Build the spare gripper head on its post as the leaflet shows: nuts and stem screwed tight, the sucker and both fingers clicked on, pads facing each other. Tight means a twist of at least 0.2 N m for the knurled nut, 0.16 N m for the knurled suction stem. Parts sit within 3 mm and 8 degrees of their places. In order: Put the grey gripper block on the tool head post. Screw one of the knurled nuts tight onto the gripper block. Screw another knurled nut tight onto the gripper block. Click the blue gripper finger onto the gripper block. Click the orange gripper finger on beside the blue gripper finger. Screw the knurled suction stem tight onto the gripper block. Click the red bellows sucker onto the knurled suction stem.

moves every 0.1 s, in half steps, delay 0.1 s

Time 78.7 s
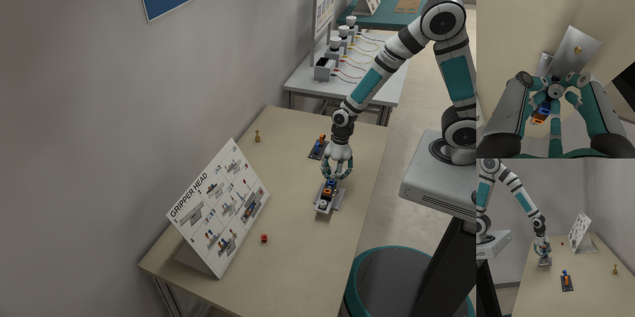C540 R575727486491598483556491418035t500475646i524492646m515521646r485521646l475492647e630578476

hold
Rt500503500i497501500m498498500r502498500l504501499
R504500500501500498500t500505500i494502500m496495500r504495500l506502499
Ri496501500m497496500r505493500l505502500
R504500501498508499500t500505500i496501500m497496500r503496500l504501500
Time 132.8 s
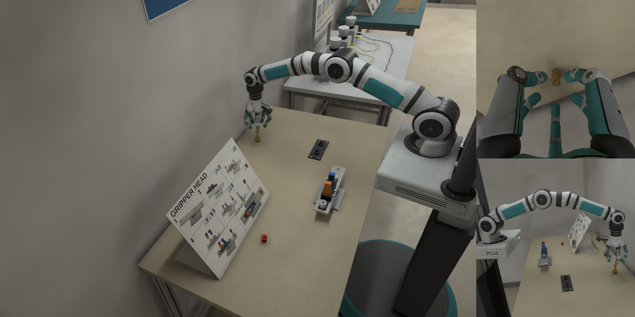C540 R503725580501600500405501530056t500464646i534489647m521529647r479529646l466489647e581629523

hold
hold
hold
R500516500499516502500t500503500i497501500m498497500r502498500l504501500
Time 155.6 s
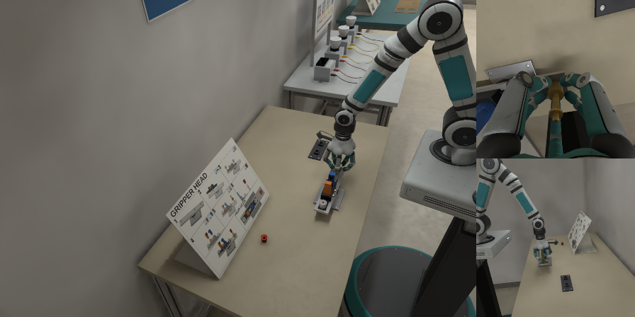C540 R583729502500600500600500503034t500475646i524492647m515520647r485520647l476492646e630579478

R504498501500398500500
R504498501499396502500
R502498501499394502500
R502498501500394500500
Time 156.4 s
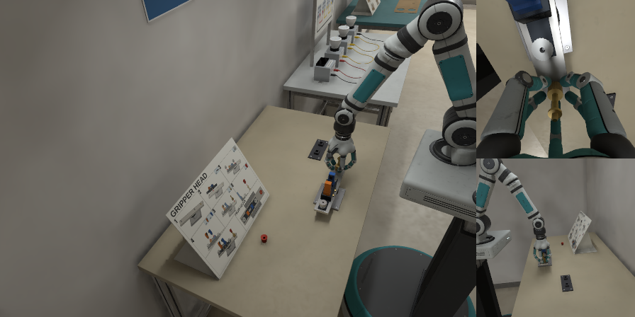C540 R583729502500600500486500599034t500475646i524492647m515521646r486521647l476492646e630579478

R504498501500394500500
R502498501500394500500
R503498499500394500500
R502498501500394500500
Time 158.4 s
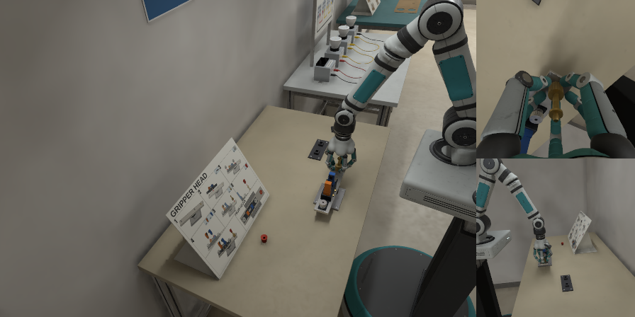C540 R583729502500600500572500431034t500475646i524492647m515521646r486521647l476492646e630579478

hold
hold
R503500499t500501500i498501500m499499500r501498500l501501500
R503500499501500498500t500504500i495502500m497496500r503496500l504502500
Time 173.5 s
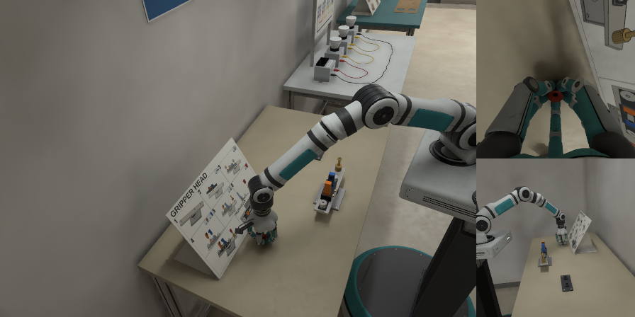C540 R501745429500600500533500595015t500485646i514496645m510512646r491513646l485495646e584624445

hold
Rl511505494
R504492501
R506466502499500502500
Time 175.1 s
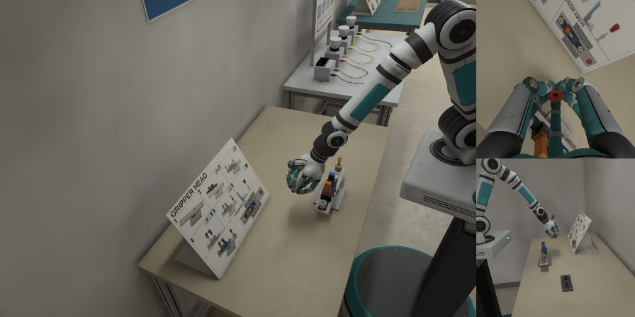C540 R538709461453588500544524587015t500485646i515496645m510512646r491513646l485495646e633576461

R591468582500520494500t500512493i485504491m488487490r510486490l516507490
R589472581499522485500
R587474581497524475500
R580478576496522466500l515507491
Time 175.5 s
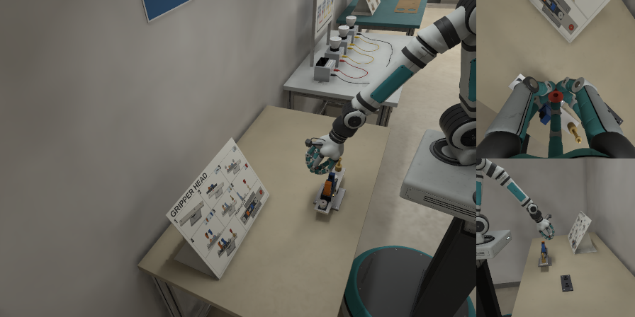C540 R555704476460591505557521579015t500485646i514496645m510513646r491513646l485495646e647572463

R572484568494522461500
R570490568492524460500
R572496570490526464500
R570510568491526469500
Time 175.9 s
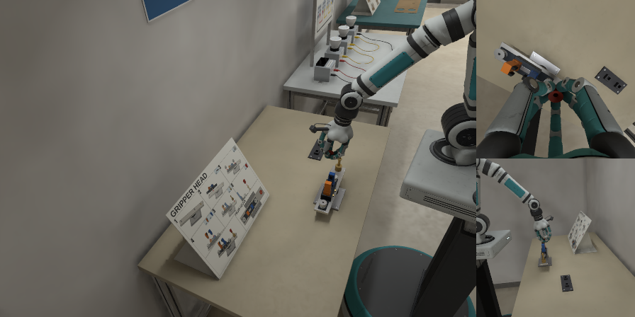C540 R571701491485599504574508567015t500485646i514496645m510513646r491513646l485495646e653571464

R564522561492524476500
R544534541495518485500
R523540519
R510528506501502496500t500510495i488503494m489489492r509487492l512507493
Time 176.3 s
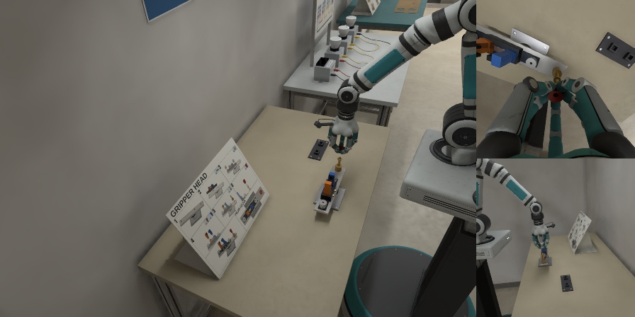C540 R583707501499600499584501555015t500485646i514496645m510513646r491513646l485495646e649572469

Rt500508496i491502496m491491494r508489493l510506494
R502498501
Rm491491493
Ri490502495
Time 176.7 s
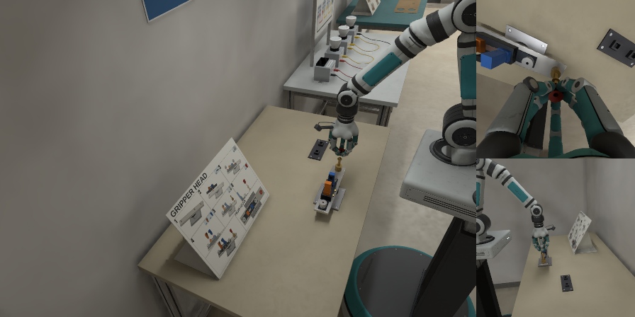C540 R583709501500600500584500555015t500485646i515496646m510513646r491513646l485495646e646572470

hold
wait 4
R502502501499500502500
R502508501
R504510501
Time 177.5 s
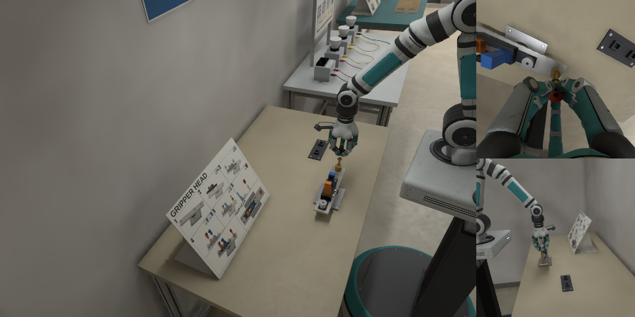C540 R583710501500600500584500555015t500485646i515496646m510513646r491513646l485495646e646572470

R502510501
R502510501
R502508501
R504506501
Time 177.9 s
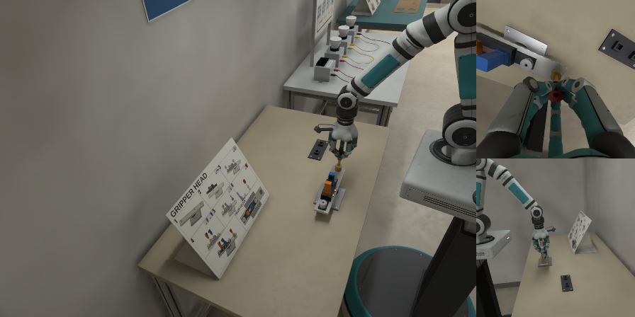C540 R583712502500600500584500555015t500485646i515496646m510513646r491513646l485495646e644573471

R504506501
R502506501
R502506501
R502506501
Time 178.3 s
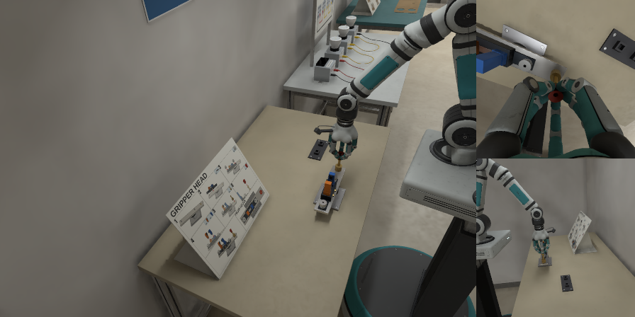C540 R583714502500600500584500555015t500485646i515496646m510513646r491513646l485495646e642573472

R504504501
R504504500
R504504500
R504504501t500510494i489503494m489490492r510488491l512506493
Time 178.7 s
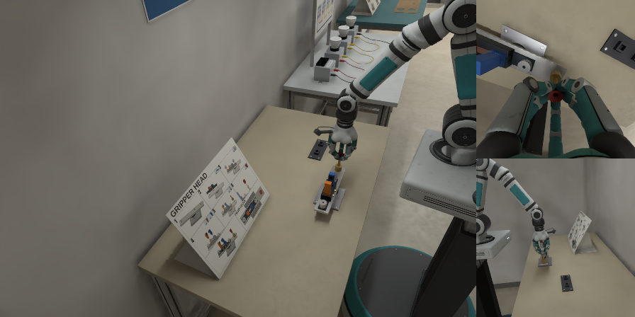C540 R583715502500600500584500555015t500485646i514496646m509513646r491513646l485495646e642574472

Rt500511493i488504493m488489491r510487490l513506492
Rt500513493i486505492m487488490r511485489l515507491
Ri486504492
R504500501
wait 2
Rt500507496i492502496m493493495r506492495l508504495
Rt500501500i499500500m499499500r501499500l501500500
Rt500499500i501500500m500501500r500501500l499500500
Rm500501500
Rt500499499i501500499m500501499r500500499l499500499
Rm500501499r499501499
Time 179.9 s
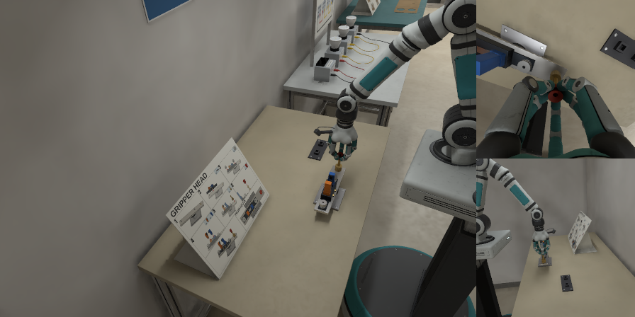C540 R583715502500600500584500555018t500483646i516496646m510514646r490514646l483494646e641574472

Rt500496500i504499500m503504500r497504500l496499500
Rt500490500i509497500m505507500r495507500l491497500
Ri508497501m504506501l493498501
Rt500495501r497504501
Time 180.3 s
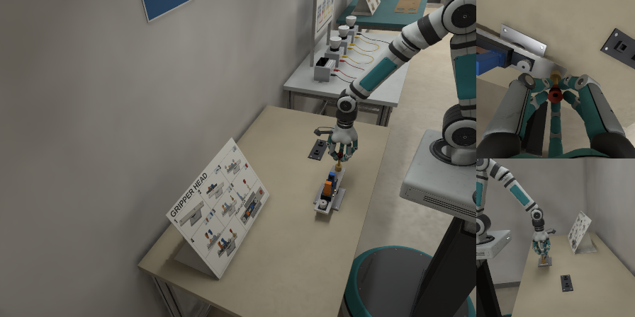C540 R583715502500600500584500555032t500475646i523493646m514519646r486519646l477492646e641574473

hold
hold
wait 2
R503474499501500503500t500497499i503499500m502503500r498502499l497499500
R503450499502500505500t500494499i506498500m504506500r496505499l494498500
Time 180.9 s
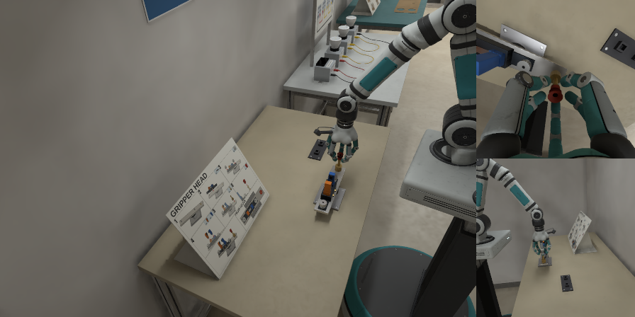C540 R583715502500600500584500555036t500474647i525493646m515521646r485521647l475492646e641574473

R507448498506500513500t500491500i509497500m506508500r494508500l491497500
R509460499511500521500t500490500i510496500m507509500r494509500l490497500
R510464497513500527500t500489500i511496500m507509500r493509500l489496500
R513460494511500526500m505507500r495507500
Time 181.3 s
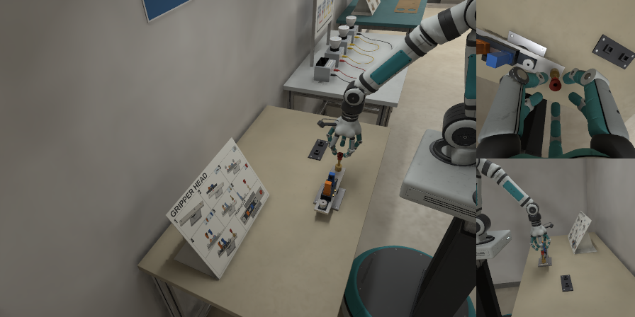C540 R584706502490599505584506555053t500465647i533490646m520528646r480528646l467489646e654571466

R521444491507500516500
R525432490504500506500
R521438491l499500500
R516454493
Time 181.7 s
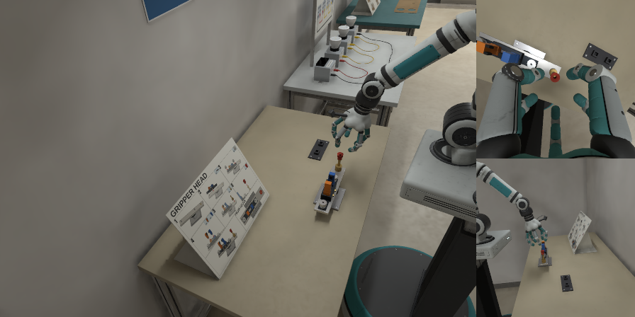C540 R587694500477597511582513555069t500457646i540487646m525535647r475535646l460487646e672570457

R509474499
R504492501
hold
hold
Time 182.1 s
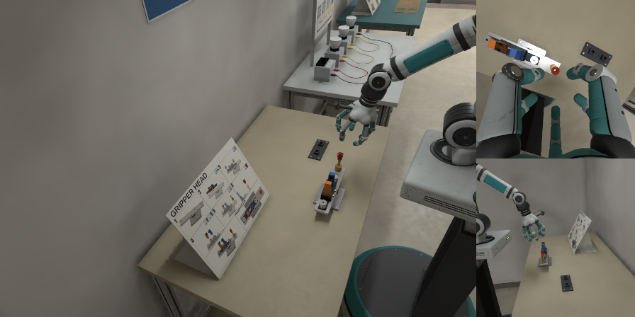C540 R589688499478597511582513555070t500457646i540487646m525535647r475535646l459487646e679572453

hold
hold
hold
hold
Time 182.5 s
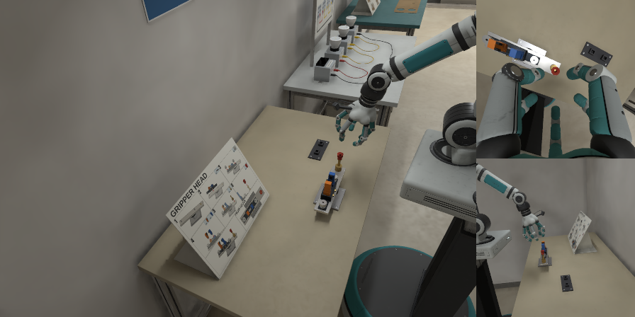C540 R589688499478597511582512555070t500457646i541487646m525535647r475535646l459487646e679572453

hold
hold
hold
hold
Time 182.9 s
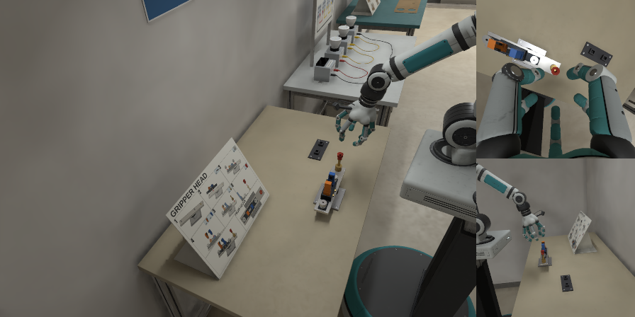C540 R589688499478597511582512555070t500457646i541487646m525535647r475535646l459487646e679572453

done
